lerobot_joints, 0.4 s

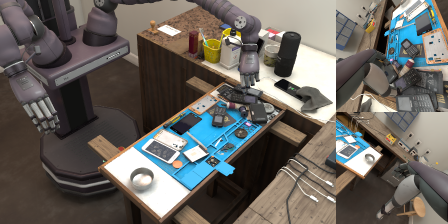R joints 13 3 -2 113 -16 23 -10, 537 -417 249, 0 0 -100, 100 0 0, 114, tips 15 -24 137, 21 109 141, 4 109 141, -13 110 136, -28 111 118. L joints 20 61 24 44 -12 55 -73, 788 335 94, 11 13 -99, -53 85 5, 34, tips 15 -6 140, 15 -76 140, 7 -35 80, -9 -32 70, -22 -32 63. Torso joints 487. Camera 1359 -702 933, -54 54 -65, 71 70 -1
{"right_j1.pos": 13.5, "right_j2.pos": 2.8, "right_j3.pos": -1.6, "right_j4.pos": 113.5, "right_j5.pos": -15.6, "right_j6.pos": 23.5, "right_j7.pos": -9.8, "right_grip.pos": 100, "right_thumb_x.pos": 15.1, "right_thumb_y.pos": -24.4, "right_thumb_z.pos": 137.4, "right_index_x.pos": 21.0, "right_index_y.pos": 109.2, "right_index_z.pos": 140.6, "right_middle_x.pos": 3.9, "right_middle_y.pos": 109.5, "right_middle_z.pos": 140.5, "right_ring_x.pos": -12.5, "right_ring_y.pos": 110.0, "right_ring_z.pos": 135.9, "right_little_x.pos": -28.1, "right_little_y.pos": 111.1, "right_little_z.pos": 118.1, "left_j1.pos": 19.7, "left_j2.pos": 60.8, "left_j3.pos": 23.7, "left_j4.pos": 44.0, "left_j5.pos": -12.1, "left_j6.pos": 54.9, "left_j7.pos": -72.5, "left_grip.pos": 30, "left_thumb_x.pos": 15.2, "left_thumb_y.pos": -6.3, "left_thumb_z.pos": 139.8, "left_index_x.pos": 15.3, "left_index_y.pos": -76.3, "left_index_z.pos": 140.3, "left_middle_x.pos": 6.6, "left_middle_y.pos": -35.0, "left_middle_z.pos": 80.2, "left_ring_x.pos": -8.6, "left_ring_y.pos": -32.3, "left_ring_z.pos": 70.1, "left_little_x.pos": -22.2, "left_little_y.pos": -31.8, "left_little_z.pos": 62.5, "t1.pos": 487.3}

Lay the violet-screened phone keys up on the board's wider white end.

{"right_j1.pos": 13.5, "right_j2.pos": 2.8, "right_j3.pos": -1.6, "right_j4.pos": 113.5, "right_j5.pos": -15.6, "right_j6.pos": 23.5, "right_j7.pos": -9.8, "right_grip.pos": 100, "right_thumb_x.pos": 15.1, "right_thumb_y.pos": -24.4, "right_thumb_z.pos": 137.4, "right_index_x.pos": 21.1, "right_index_y.pos": 109.2, "right_index_z.pos": 140.6, "right_middle_x.pos": 3.9, "right_middle_y.pos": 109.5, "right_middle_z.pos": 140.5, "right_ring_x.pos": -12.6, "right_ring_y.pos": 110.0, "right_ring_z.pos": 135.9, "right_little_x.pos": -28.1, "right_little_y.pos": 111.1, "right_little_z.pos": 118.2, "left_j1.pos": 21.2, "left_j2.pos": 65.6, "left_j3.pos": 25.0, "left_j4.pos": 39.7, "left_j5.pos": -12.3, "left_j6.pos": 55.2, "left_j7.pos": -74.5, "left_grip.pos": 30, "left_thumb_x.pos": 15.3, "left_thumb_y.pos": -6.3, "left_thumb_z.pos": 139.3, "left_index_x.pos": 15.3, "left_index_y.pos": -76.5, "left_index_z.pos": 140.3, "left_middle_x.pos": 6.6, "left_middle_y.pos": -34.8, "left_middle_z.pos": 80.6, "left_ring_x.pos": -8.6, "left_ring_y.pos": -32.2, "left_ring_z.pos": 69.5, "left_little_x.pos": -22.5, "left_little_y.pos": -31.6, "left_little_z.pos": 63.0, "t1.pos": 487.3}
